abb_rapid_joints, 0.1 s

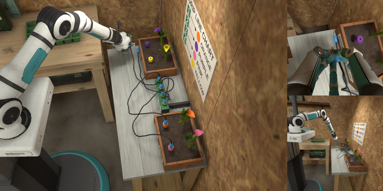R joints -58 64 79 74 1 40, 465 645 136, 31 51 -80, 60 -76 -25, 13, tips 0 -11 145, 9 -3 144, 13 9 147, -14 9 147, -10 -3 144. Torso joints 871. Base. Camera 573 -483 1342, -1 54 -84, 100 0 -2
MoveAbsJ [-57.6,63.7,79.3,74.2,0.6,39.6], vmax, fine, tool0;
g_MoveTo 13.2;
Set_thumb [0.0,-11.4,145.4];
Set_index [9.4,-3.0,144.0];
Set_middle [13.1,9.2,146.8];
Set_ring [-13.7,9.0,146.6];
Set_little [-9.5,-3.2,144.3];
Set_torso [870.7];
Set_base [0.0,0.0,0.0];

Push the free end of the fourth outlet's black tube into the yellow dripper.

MoveAbsJ [-57.6,63.7,79.2,72.5,0.6,41.3], vmax, fine, tool0;
g_MoveTo 0.0;
Set_thumb [0.0,-8.5,144.1];
Set_index [6.5,-2.1,142.9];
Set_middle [3.2,5.3,142.7];
Set_ring [-3.6,5.0,142.5];
Set_little [-6.5,-2.3,143.1];
Set_base [0.0,-0.1,0.0];
